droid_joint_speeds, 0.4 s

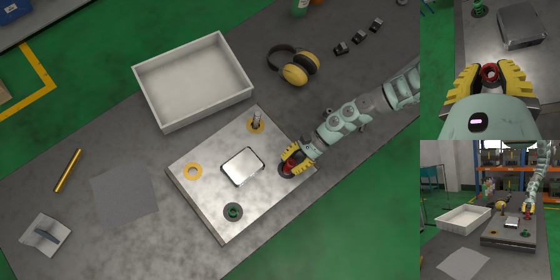R joints 72 -7 1 18 95 -6 73, 390 -222 43, 53 -61 -58, -76 -65 -1, 25. Torso joints 862. Camera 785 -397 1159, -37 -7 -93, -13 99 -2

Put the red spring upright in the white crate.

[0.26, 0.00, -0.14, 0.10, -1.97, -0.11, 1.58, 0.94, 0.000]
